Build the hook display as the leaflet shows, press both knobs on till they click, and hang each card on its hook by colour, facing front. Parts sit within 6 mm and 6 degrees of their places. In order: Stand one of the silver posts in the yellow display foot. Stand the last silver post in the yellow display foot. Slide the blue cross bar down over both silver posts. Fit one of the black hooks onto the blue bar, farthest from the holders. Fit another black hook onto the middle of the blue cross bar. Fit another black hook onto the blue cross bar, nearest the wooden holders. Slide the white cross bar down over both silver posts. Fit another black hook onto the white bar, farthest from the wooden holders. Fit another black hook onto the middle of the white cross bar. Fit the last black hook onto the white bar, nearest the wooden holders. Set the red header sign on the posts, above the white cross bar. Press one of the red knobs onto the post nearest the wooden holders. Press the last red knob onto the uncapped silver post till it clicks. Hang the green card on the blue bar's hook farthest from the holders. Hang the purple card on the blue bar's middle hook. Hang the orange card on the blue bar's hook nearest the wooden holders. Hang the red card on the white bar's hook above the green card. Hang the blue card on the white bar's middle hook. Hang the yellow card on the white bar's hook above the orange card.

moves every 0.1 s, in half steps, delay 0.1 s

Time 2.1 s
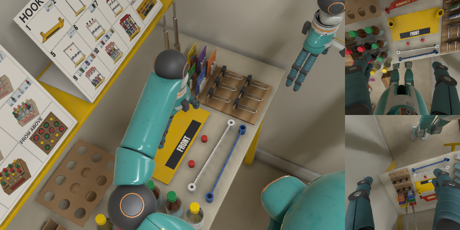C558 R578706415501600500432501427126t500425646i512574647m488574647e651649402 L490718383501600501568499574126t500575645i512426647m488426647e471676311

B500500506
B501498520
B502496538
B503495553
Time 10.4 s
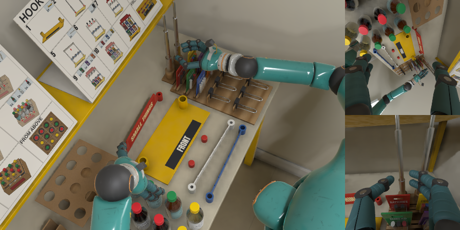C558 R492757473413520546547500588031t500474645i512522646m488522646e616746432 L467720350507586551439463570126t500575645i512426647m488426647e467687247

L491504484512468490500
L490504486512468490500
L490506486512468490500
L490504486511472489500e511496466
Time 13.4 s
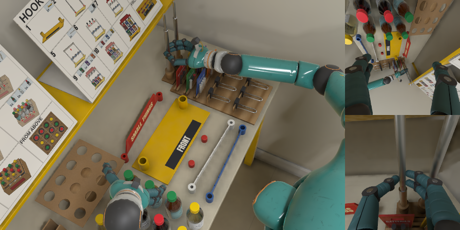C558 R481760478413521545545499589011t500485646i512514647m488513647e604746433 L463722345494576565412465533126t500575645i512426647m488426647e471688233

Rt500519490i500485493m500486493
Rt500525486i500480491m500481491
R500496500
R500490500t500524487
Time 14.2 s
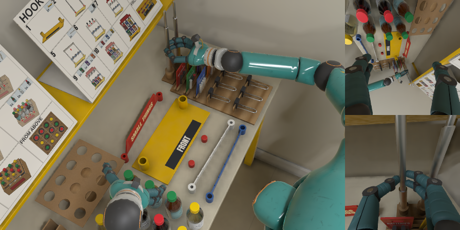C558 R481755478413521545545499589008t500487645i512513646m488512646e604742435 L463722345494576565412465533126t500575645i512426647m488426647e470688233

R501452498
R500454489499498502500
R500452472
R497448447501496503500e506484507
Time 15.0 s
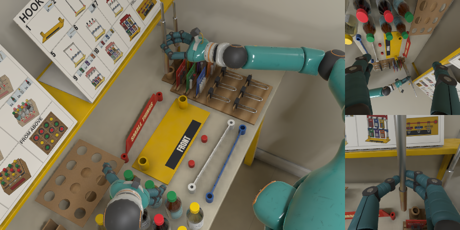C558 R480735462411519542543500590008t500487645i512513646m488512646e605736438 L463722345494576565412465533126t500575645i512426647m488426647e470688233

R477502399500496500500e463538479
R473508398500496500500e455540477
R471510397500494500500e452538473
R472512399500494500500e449536470
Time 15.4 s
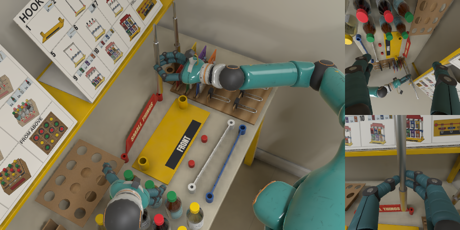C558 R475735440410519539540500592008t500487645i512513646m488512646e597743434 L463722345494576565412465533126t500575645i512426647m488426647e470688233

R474510400501494498500e448534467
R475512398e445534464
R475510398501496498500e443530459
R473510398499494497500e444528455
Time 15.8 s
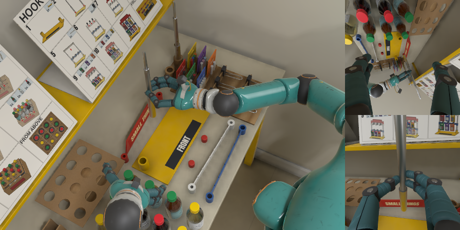C558 R469737419409519536537500593008t500487645i512513646m488512646e586751427 L463722345494576565412465533126t500575645i512426647m488426647e470688233

R475510398498494499500e443526453
R477514399500494500500e446524451
R478514412501494498500e453520454
R481510431e464514460
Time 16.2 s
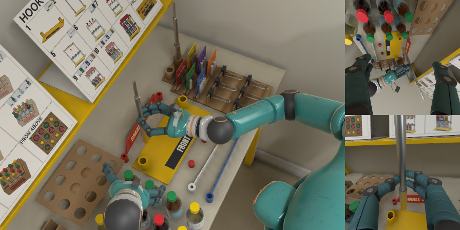C558 R464740397408520532533500594008t500487645i512513646m488512646e574757417 L463722345494576565412465533126t500575645i512426647m488426647e470688233

R489518455e481512471
R495528479498498499500e499512485
R500526496e508510495
R500514500
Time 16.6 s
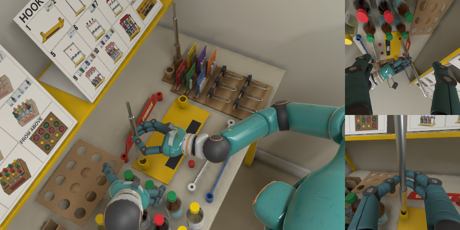C558 R461743386407521531532499595008t500487645i512513646m488512646e569760411 L463722345494576565412465533126t500575645i512426647m488426647e470688233

hold
hold
hold
hold
R501506498503500499500
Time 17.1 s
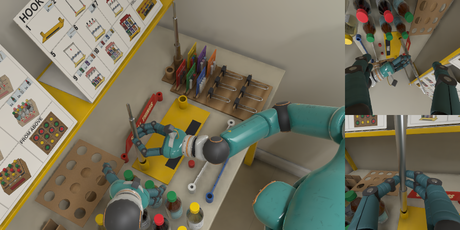C558 R461745386407521530531500595008t500487645i512513646m488512646e570760410 L463722345494576565412465533126t500575645i512426647m488426647e470688233

R500510496505500498500
R500514496
R499514497
R500516500
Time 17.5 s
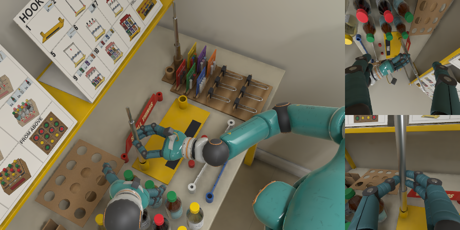C558 R461748385407522531531497595008t500487645i512513646m488512646e570761410 L463722345494576565412465533126t500575645i512426647m488426647e470688233

R500514500
hold
hold
hold
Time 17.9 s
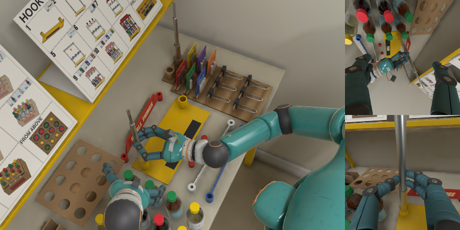C558 R461750385407521531531498595008t500487645i512513646m488512646e572762409 L463722345494576565412465533126t500575645i512426647m488426647e470688233

R500514500
R502528501e510508497
R503536499e512508496
R500532500e513508494
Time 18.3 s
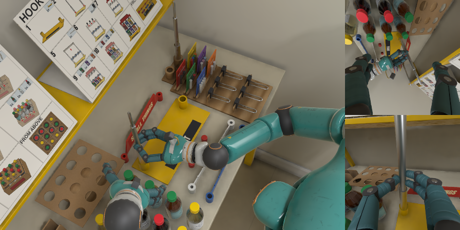C558 R461753385407522531531498595008t500487645i512513646m488512646e573763409 L463722345494576565412465533126t500575645i512426647m488426647e470688233

R500528500499500502500e511508494
R502526501
R500514500
R500504500
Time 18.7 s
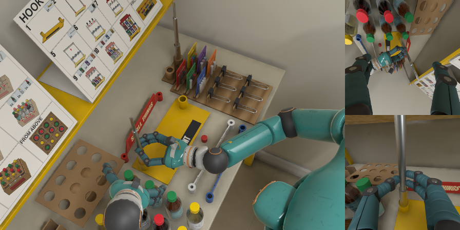C558 R461760385407521531531498595008t500487645i512513646m488512646e575765408 L463722345494576565412465533126t500575645i512426647m488426647e470688233

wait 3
Rt500512495i500489496m500490496
Rt500499500i500499500m500499500
Rt500499500i500501500m500501500
Rt500498500i500503500m500503500
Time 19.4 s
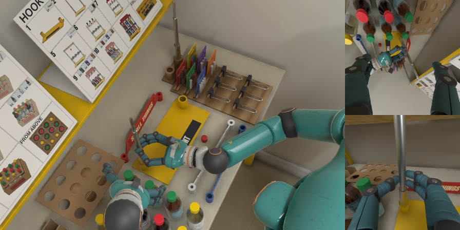C558 R461760385407521531531498595010t500486645i512513647m488513646e576765407 L463722345494576565412465533126t500575645i512426647m488426647e470688233

R500502500t500497500i500504500m500504500
Rt500492500i500508500m500508500
hold
Rm500506500
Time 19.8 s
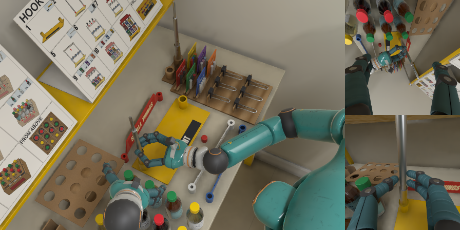C558 R461760385407521531531498595019t500481645i512518647m488517646e576765407 L463722345494576565412465533126t500575645i512426647m488426647e470688233

Rt500498500m500503500
Rt500499500
hold
hold
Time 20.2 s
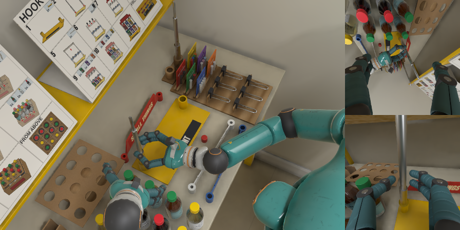C558 R461760385407521531531498595029t500477645i512523647m488523646e576765407 L463722345494576565412465533126t500575645i512426647m488426647e471688233

R522494493t500499500i500501500m500501500
R545490487
R556488494499502497500t500499500e531506510
R552488509499504497500e531500518
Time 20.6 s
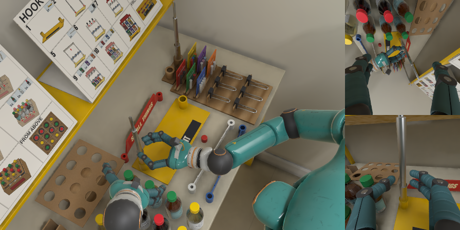C558 R466759384407521531531498595030t500476646i512523647m488523646e579767407 L463722345494576565412465533126t500575645i512426647m488426647e471688233

R553488540498504495500e544492532
R555488568496506494500e556482545
R547486589498506495500e558468554
R535488599498506495500e555460557
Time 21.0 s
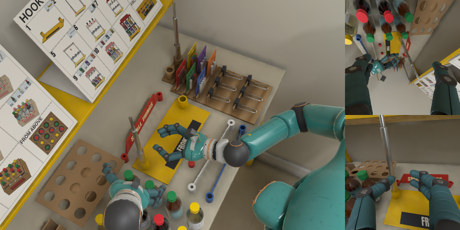C558 R477756391409525533534499594031t500475646i512524647m488524647e588765414 L463722345494576565412465533126t500575645i512426647m488426647e470688233

R523492603497506497500e550456553
R516496603499506497500e550460543
R515496606e553476524
R519498608500504500500
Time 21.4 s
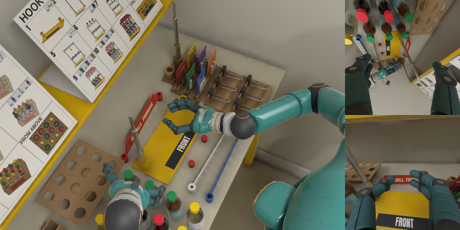C558 R483755413411528536538499593031t500475646i512524647m488524647e599756425 L463722345494576565412465533126t500575645i512426647m488426647e470688233

R522502605
R522498605501504503500e548460525
R525502604501506503500e545462522
R527504602e542464518
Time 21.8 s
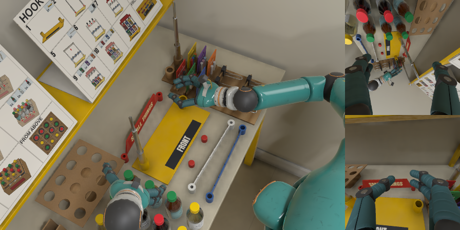C558 R487755436412528539540499592031t500475646i512524647m488524647e611750430 L463722345494576565412465533126t500575645i512426647m488426647e471688233

R529506603501504503500e538470512
R529504603502504505500e531486503
R529506603502504505500e525490501
R529510603501504503500
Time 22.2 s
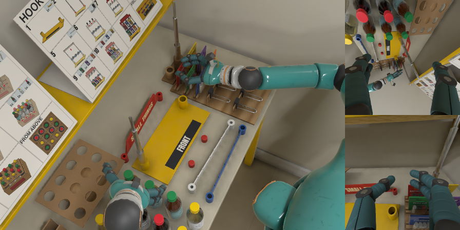C558 R493755458413525541543499590031t500475646i512524647m488524647e619744433 L463721345494576565412465533126t500575645i512426647m488426647e471688233

R526502600502504505500
R524508595
R516508575501504503500
R509502555
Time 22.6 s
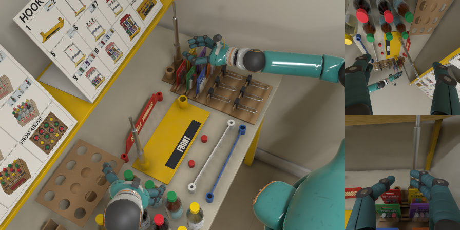C558 R498757477413523543545500590031t500475646i512524647m488524647e622739435 L463722345494576565412465533126t500575645i512426647m488426647e470688233

R503504527
R501500509
hold
hold
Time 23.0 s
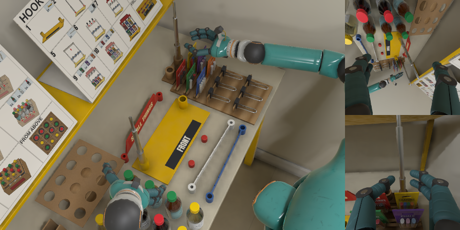C558 R500758487413522545546500589031t500475646i512524647m488524647e621737436 L463722345494576565412465533126t500575645i512426647m488426647e470688233

hold
R482504508
R464508516
R456508520502500501500
R459508518
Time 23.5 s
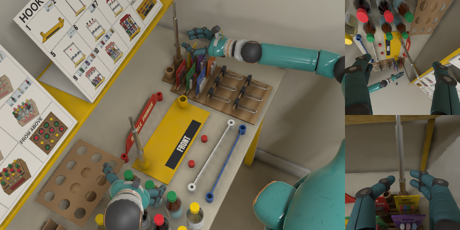C558 R497758489413522545546500589031t500475646i512524647m488524647e616738436 L463722345494576565412465533126t500575645i512426647m488426647e470688233

R466506517
R476504512
R486502508
R495502502
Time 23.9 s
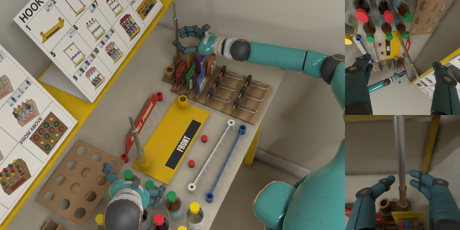C558 R490760492413521545546499589031t500475646i512524647m488524647e608738437 L463722345494576565412465533126t500575645i512426647m488426647e470688233

hold
hold
Rt500504500i500495500m500496500
Rt500505500i500494500m500495500
Rt500505500i500494500m500495500
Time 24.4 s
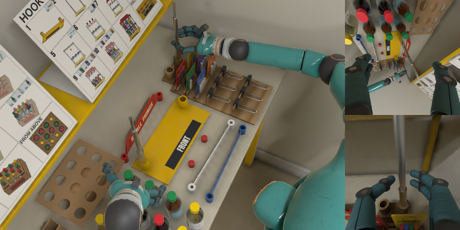C558 R488760493413521545546499589030t500476646i512523647m488523647e607738437 L463722345494576565412465533126t500575645i512426647m488426647e470688233

Rt500505500i500494500m500495500
Rt500505500i500494500m500495500
Rt500505500i500494500m500495500
Rt500505500i500494499m500495500
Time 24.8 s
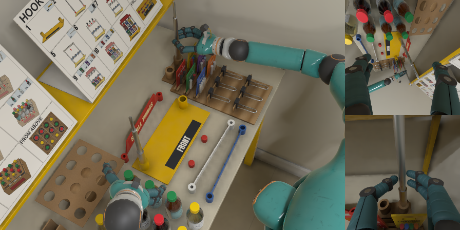C558 R488760493413521545546499589016t500483646i512515647m488517647e607738437 L463722345494576565412465533126t500575645i512426647m488426647e470688233

Rt500501500i500498499m500495500
Rt500500499i500499499m500495500
Rt500507498i500494498m500497499
Rt500517493i500487495m500491496
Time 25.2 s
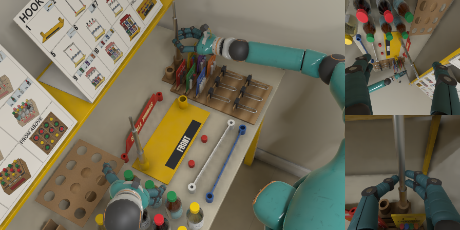C558 R488760493413521545546499589012t500483646i512513647m488512647e607738437 L463722345494576565412465533126t500575645i512426647m488426647e470688233

Rt500525488i500481492m500484492
R500498500t500526486i500479491m500482491
R500492500m500482491
R500482500
